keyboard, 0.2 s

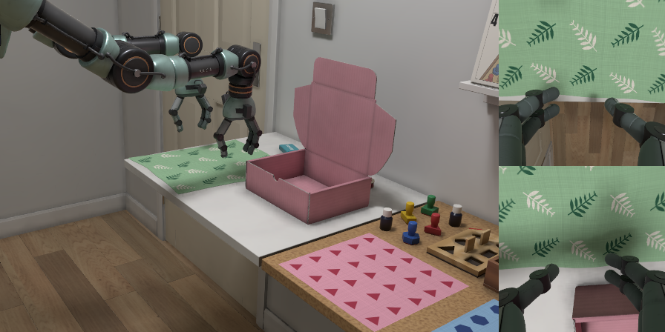R -18 481 1406, -4 100 5, 84 0 55, 56, tips 0 -37 145, 12 36 146, -12 36 146. L -157 481 1619, 5 100 -7, -84 0 -55, 55, tips 0 37 146, 12 -35 146, -12 -35 146. Base. Camera 561, 1 35 94, 100 -3 0

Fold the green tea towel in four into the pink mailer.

R> f14 L> f14
